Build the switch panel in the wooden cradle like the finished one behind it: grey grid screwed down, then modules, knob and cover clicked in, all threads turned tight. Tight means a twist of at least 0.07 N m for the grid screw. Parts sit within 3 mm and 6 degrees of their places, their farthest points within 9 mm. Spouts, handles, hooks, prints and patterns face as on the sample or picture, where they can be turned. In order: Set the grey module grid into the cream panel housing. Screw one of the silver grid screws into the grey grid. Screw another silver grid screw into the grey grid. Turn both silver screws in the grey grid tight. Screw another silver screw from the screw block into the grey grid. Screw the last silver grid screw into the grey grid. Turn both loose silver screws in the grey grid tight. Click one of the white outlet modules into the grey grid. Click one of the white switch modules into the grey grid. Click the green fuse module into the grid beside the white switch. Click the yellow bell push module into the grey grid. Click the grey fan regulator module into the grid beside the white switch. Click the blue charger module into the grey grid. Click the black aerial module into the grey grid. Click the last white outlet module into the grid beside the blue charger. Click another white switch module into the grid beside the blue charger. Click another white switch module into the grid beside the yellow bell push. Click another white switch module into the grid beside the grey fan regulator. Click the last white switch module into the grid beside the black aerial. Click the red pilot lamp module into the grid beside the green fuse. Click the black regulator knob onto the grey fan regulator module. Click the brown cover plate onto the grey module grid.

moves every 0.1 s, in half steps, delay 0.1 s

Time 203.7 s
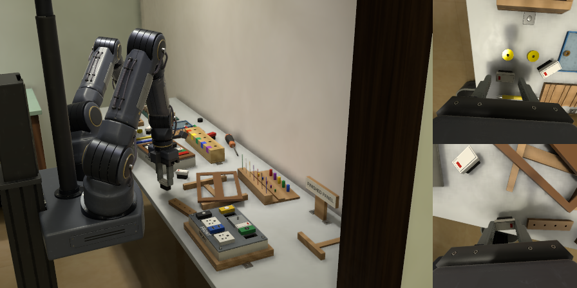C521 R448688659500600500572500431043e445565618 L393691802500600500593500537060e392588737

R542440412500462500500
R552456393500460500500
R555470388498460501500
R556482386498458501500
R555490388499458498500
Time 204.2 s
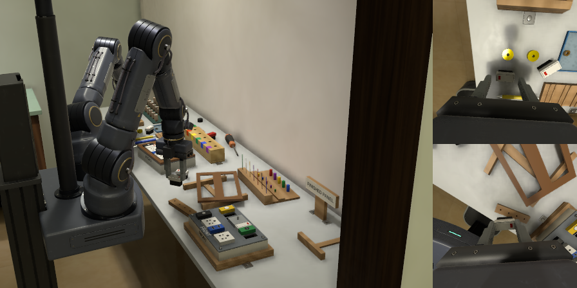C521 R460675634500600501592500460043e451555589 L393691802500600500593500537060e392588737

R554494386499460498500
R554496386500460500500
R558498385498460501500
R557500383497458499500
R558500385499458498500
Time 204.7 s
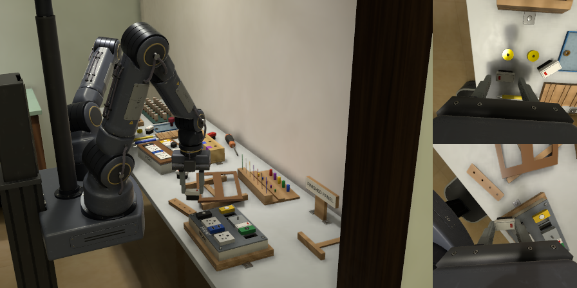C521 R475674605500600500600500496043e451554564 L393691802500600500593500537060e392589737

R556500387499460498500
R556500387499460498500
R554502393500460500500
R545508413500466500500
R533516434499474498500
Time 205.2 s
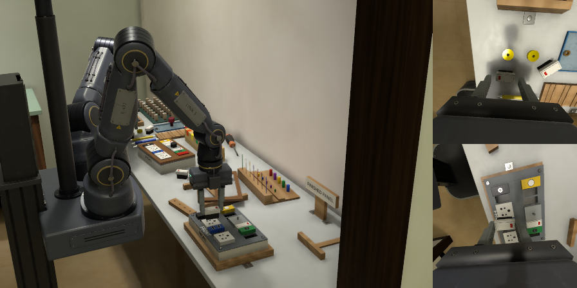C521 R490675577500600501595500531043e447555552 L393691802500600500593500537060e392589737

R518522463499484498500
R507524485
R499514498500498500500
hold
hold
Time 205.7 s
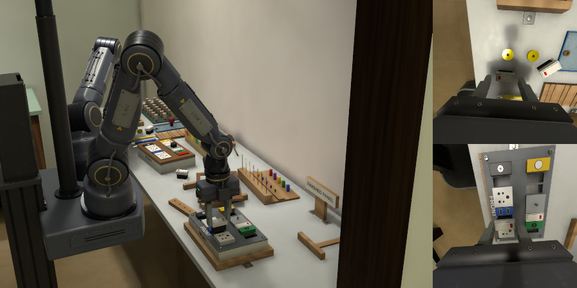C521 R493679570500600500592500540043e451557551 L393691802500600500593500537060e392589737

hold
hold
hold
R499500498
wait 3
R499504498 L499508498500498500500
R501508497 L499516498
R501514497 L499518498500498500500
R499518498 L499516498
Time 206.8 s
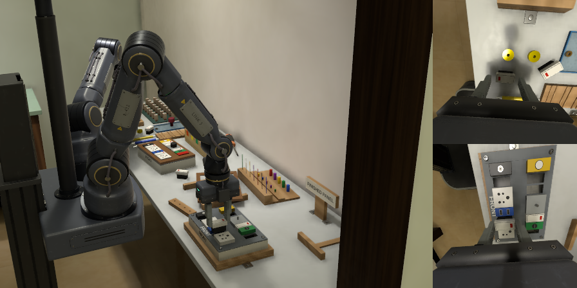C521 R493680570500600500592500540043e452557551 L393693802500600500593500538060e392590738

R497520499 L499512498
R499520498 L499508498
R499518498
R498516501
R498512501
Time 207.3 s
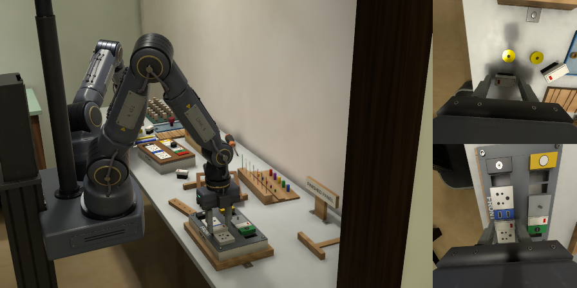C521 R493685570500600500592500540043e457559552 L393696802500600500592500538060e392592739

hold
hold
R497510499 L499498498500500500460
R497516499 L499498498500500500460
R498522501 L499498498500500500460
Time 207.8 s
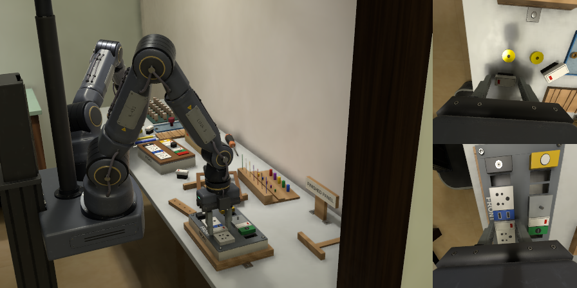C521 R493686570500600500592500540043e458560553 L393696802500600500592500538060e392592739

R498526501 L501498497500500500460
R498526501 L501498497500500500490
R497528499 L501498497500500500490
R497530499 L501498497502500499490
R497532499
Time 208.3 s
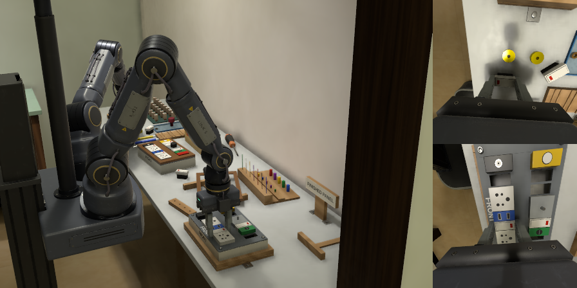C521 R493687570500600500592500540043e460560553 L393696802500600499592500538043e392592739

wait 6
R498534501
R497536499
hold
hold
R497518499
R497504499501500502511
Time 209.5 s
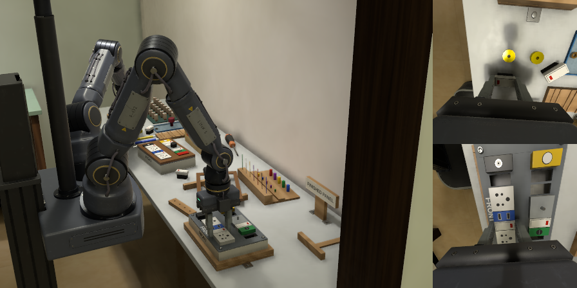C521 R493687570500600500592500540043e460560553 L393696802500600500592500538043e392591738

R498502501
R498500501
L498498501
hold
hold
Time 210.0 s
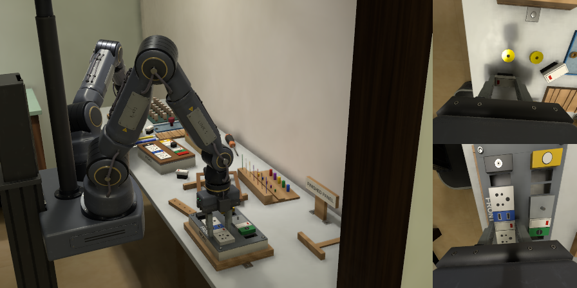C521 R493687570500600500592500540043e459560553 L393696802500600500592500538043e392591738

hold
hold
hold
hold
L499496498
R499490496 L499484498
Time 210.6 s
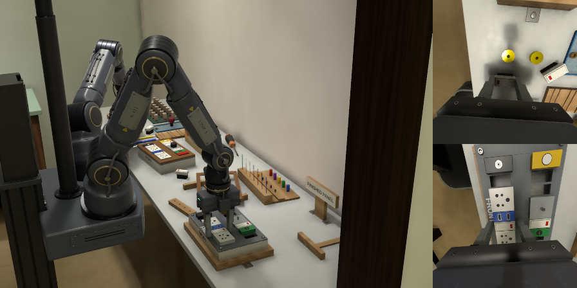C521 R493687570500600500592500540054e459560553 L393696802500600500592500538043e392591738

R500478496502504499506 L500468496500504500500
R504458492501524497500 L506442483500516500500
R508444486500544500500 L517424464500530500500
R521448469500558500500 L533426432500540500500
R534462453500564500500 L546440406498546501500
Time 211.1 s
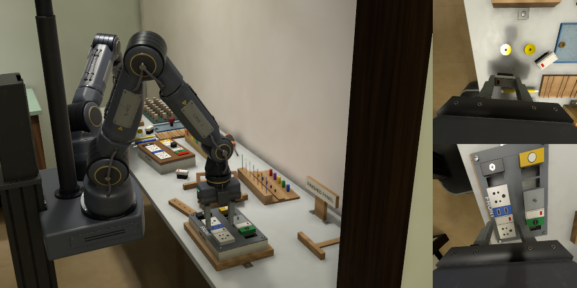C521 R494679569500600500597500525054e452557551 L395685799500600500596499528043e391583733

R537482446500562500500 L557456389498550501500e486426433
R535498451500554500500 L560470384500550500500e483438436
R522510466500536500500 L558484385500548500500
R511514483498522501500 L558490385500548500500
R502510495 L558494387498548501500
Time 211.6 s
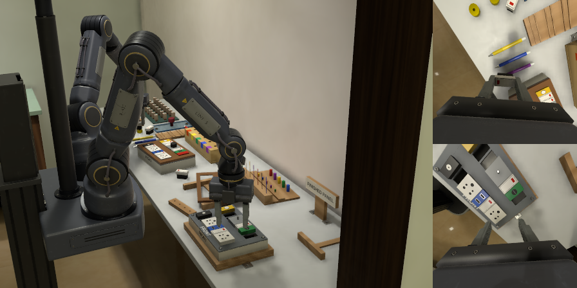C521 R503675558500600500597500476060e452557550 L409675771500600500599500484043e388565716

L561498382498548501500
L559500382500548500500
R497500499502500499500 L561498382500550500500
L560498384499550498500
R499498498500500500500 L560500384497548499500
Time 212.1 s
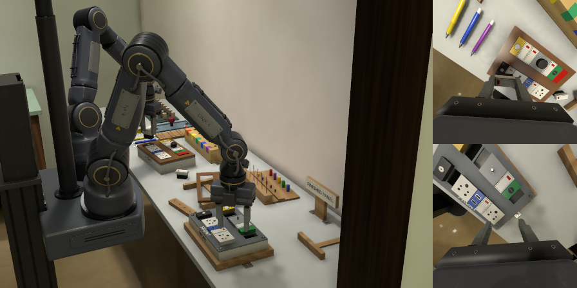C521 R503676557500600500596500472060e453558551 L425674741500600501582501443043e386558705

L558500385498546501500
L559500382500548500500
L558500387500548500500
L558500387498548501500
R498500501 L560500384498548501500
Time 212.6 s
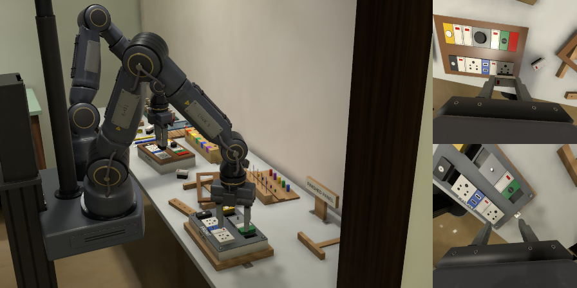C521 R503676557500600500596500472060e453558551 L442674711500600501550501413043e391556701

L559498382499548498500
L560498384499548498500
L560498384497548499500
L560500386497548499500
L558500387500548500500
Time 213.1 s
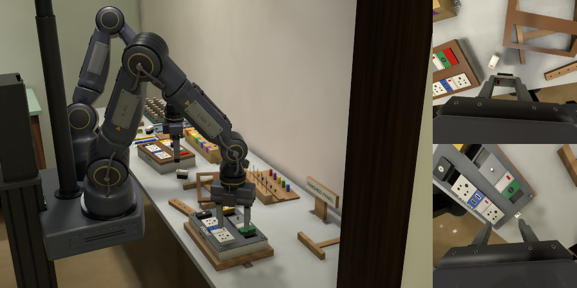C521 R503676557500600500596500472060e453558551 L458674680500600500508500400043e407558695

L560500384500550500500
L558498387499548498500
L558498387497548499500
L558498387497548499500e569538455
L560500384500548500500e571544450
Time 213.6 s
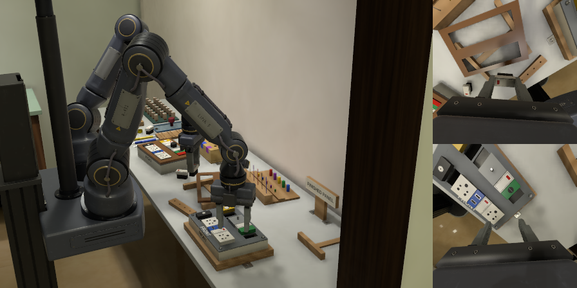C521 R503677557500600500596500472060e453558551 L474674650500600500464500407043e426564684

L560500384499548498500
L560498384499548498500
L558498387499548498500
L557500389499548498500
L555500394499546498500
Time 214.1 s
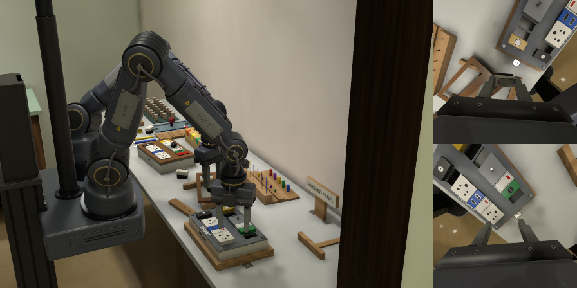C521 R503677557500600500596500472060e453558551 L491674619500600500427500432043e444577668

L547506408500540500500
L536514429500532500500
L520522461497518499500
L506522487497508499500
L500514500
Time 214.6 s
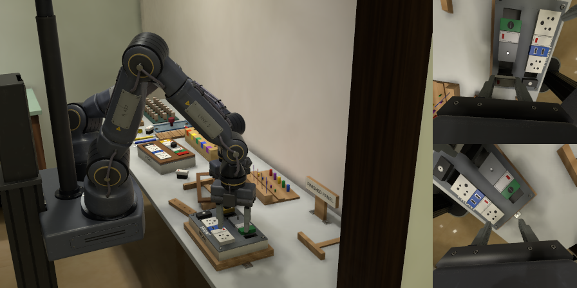C521 R503677557500600500596500472060e453558551 L502677598499600500409500458043e452592652

hold
hold
hold
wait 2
R497498503 L495498504
hold
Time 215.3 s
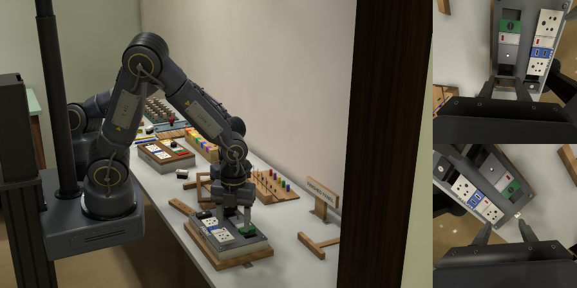C521 R503677557500600500596500472060e453558551 L502679597500600500409500459043e453593652

hold
hold
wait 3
L497504503
L497508503
L496512501
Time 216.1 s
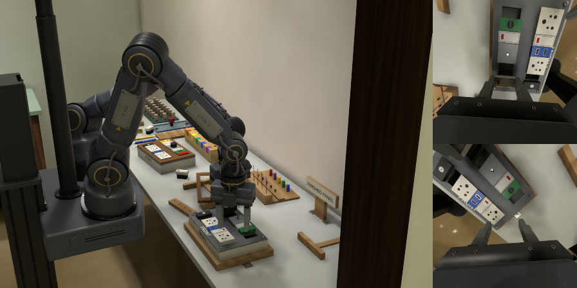C521 R503677557500600500596500472060e453558551 L502680598500600500409500459043e453592652

L496516501
L496518501
L496518501
L498516501
L498516501
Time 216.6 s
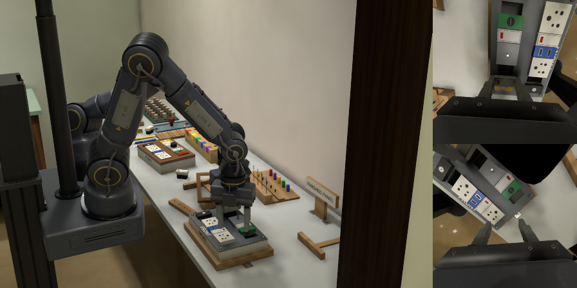C521 R503677557500600500596500472060e453558551 L502685598500600500409500459043e454594652

hold
R498498501
hold
hold
L499512503
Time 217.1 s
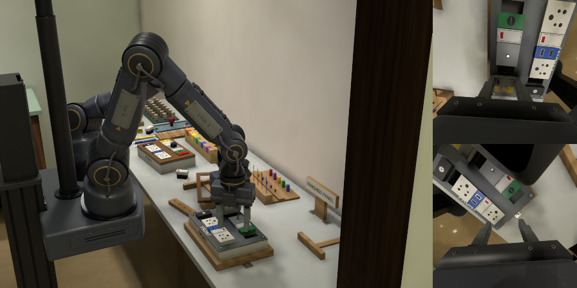C521 R503676557500600500596500472060e453558551 L502686598500600500409500459043e454595651

L499518503
L499522503
L498526501
L498530501
L499534503
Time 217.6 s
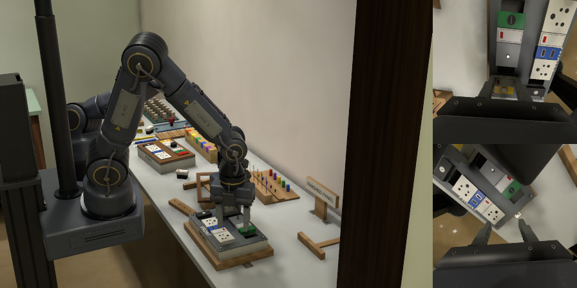C521 R503676557500600500596500472060e453558551 L502687598500600500409500459043e454596651

hold
L499530503
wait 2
L499514503
L497504503500502500511
L499500503
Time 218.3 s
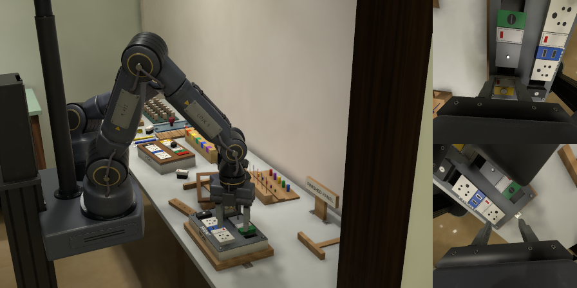C521 R503676557500600500596500472060e453558551 L502688598500600500409500459043e454596651

hold
hold
L496496501
L496484501
R496498501 L494470507500498500500
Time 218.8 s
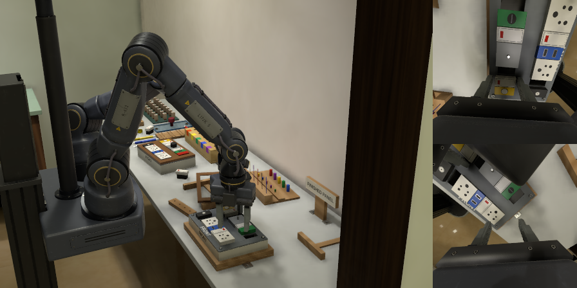C521 R503676557500600500596500472060e453558551 L502688598500600500408500460054e454596651

R493492511 L485464533500496500500
R491484527 L473466565500492500506e482454562
R481484558 L461478597500490500500e476448586
R471490588 L453488615500490500500
R464496609 L450496623500490500500
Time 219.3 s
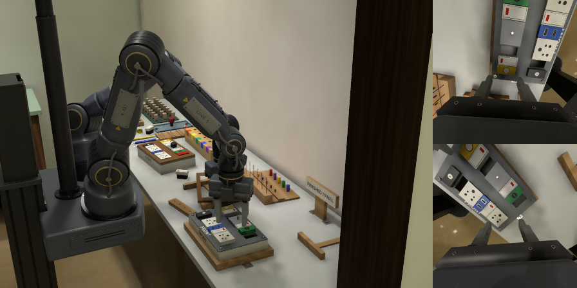C521 R501674563500600500596500472060e451556552 L497681610500600500411500455054e450586663

R460498622 L450498625500488500500
R458500624 L450500623500488500500
R458500624 L451500621500490500500
R456498629 L450498625500490500500
R456498629e520502571 L450498625501490502500
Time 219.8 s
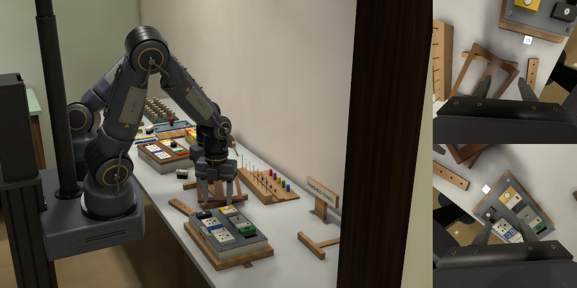C521 R491674594500600500596500472060e453556560 L484680642500600500415500447060e438574685

R458498629 L450498623501490502500
R459500626 L450500623500488500500
R459500626 L451500622502488499500
R458500629 L450500623502490499500
R459498626 L451498621501490502500
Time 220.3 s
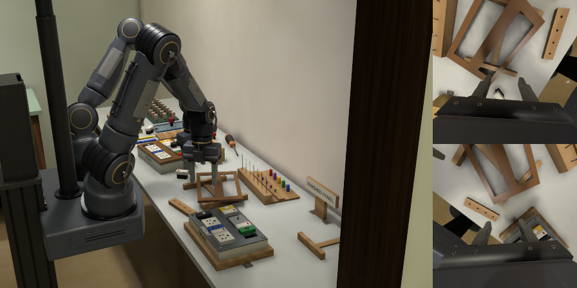C521 R480674628500600499596500472060e458557581 L471680675500600500421500438060e421568702

R458498624 L451498621500488500500
R460502623 L451500621500488500500
R460504623 L449500621500490500500
R460510623 L451498621501490502500
R460516623 L453498622503488501500
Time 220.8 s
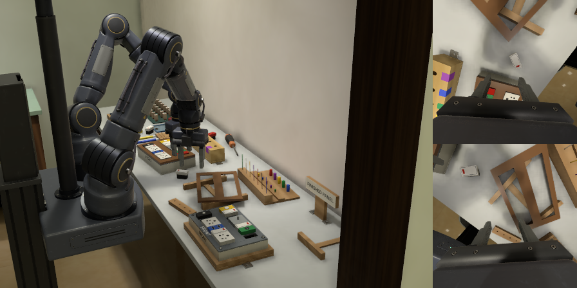C521 R470674661500600499596500472060e457563605 L458680707500600499427500431060e403566712

R461526619 L453498622502488499500
R464536609 L452498618500490500500
R472550585 L451498621500490500500e464516530
R482558556 L453498620502488499500e471520532
R492548524 L452498618502488499500
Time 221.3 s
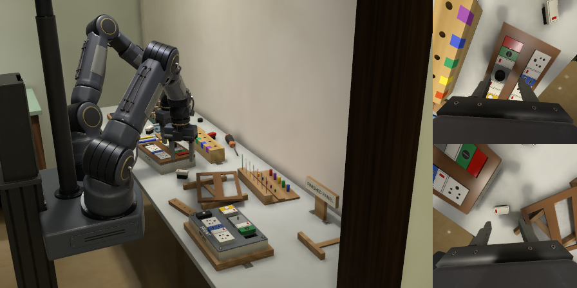C521 R460683691500600499596500472060e453577628 L445680740500600499435500424060e392568719

R498532505 L452498618502490499500
R501516497 L451498621501490502500
L453498620501488502500
L453498620502488499500
L451500621502490499500
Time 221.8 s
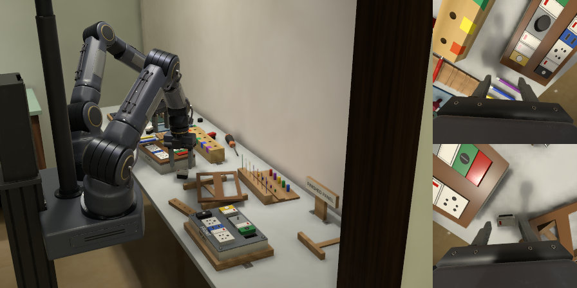C521 R459691694500600500596500472060e453582633 L433680772500600499443499418060e387575728

L453500620502490499500
L451502621500488500500
L453506615500488500500
L455516615502490499500
L464530592502492499500
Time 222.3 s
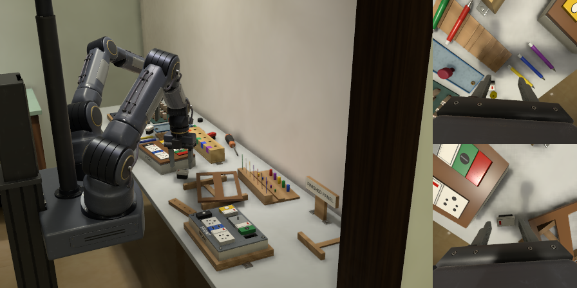C521 R459691694500600500596500472060e453582633 L420681804500600499451499413060e387592740

L474540567503492501500
L487536535
L496526512
L498512501502498499500
hold
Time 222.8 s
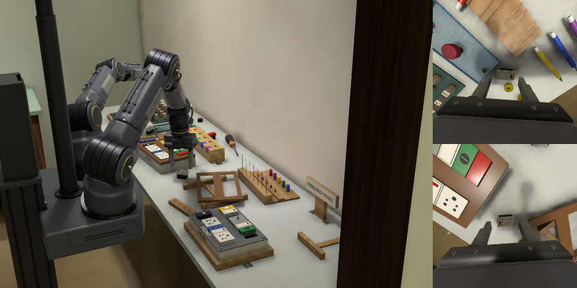C521 R459691694500600500596500472060e453582633 L414690819500600499456499410060e390612747

L500498496
hold
hold
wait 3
R500498496 L500496496
L500496494
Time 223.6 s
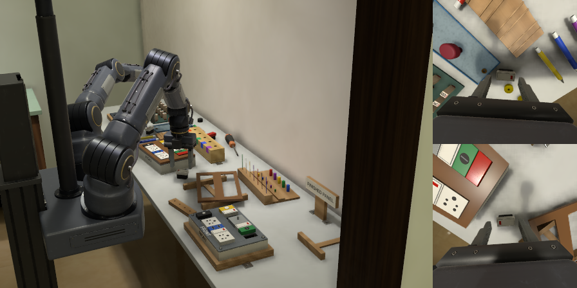C521 R459691694500600500596500472060e453582633 L414691819500600500457500410060e390612747

hold
hold
hold
R500508496
R500518496
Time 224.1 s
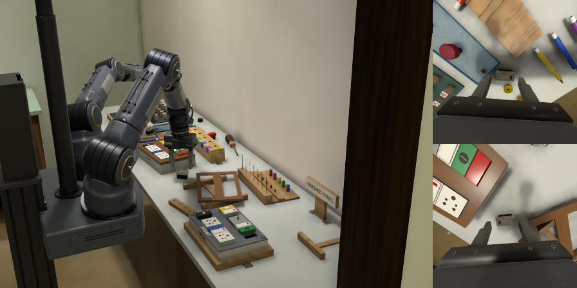C521 R459691694500600500596500472060e453582633 L414691819500600500457500410060e390611747

R500522496
R500518496
R499512498
R499508498
hold
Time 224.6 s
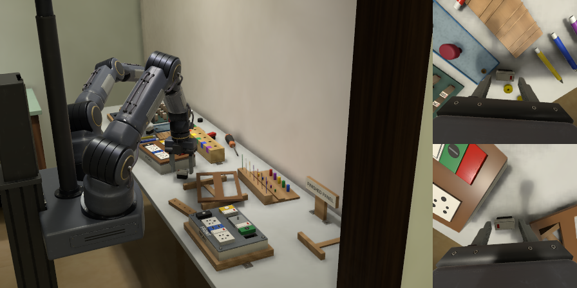C521 R459696693500600500596500472060e454585635 L414691819500600500457500410060e390611747

R499500496
R499498496500500500460
R499498498500500500460
R499498498500500500460
R499500498500500500460
R499498498500500500460
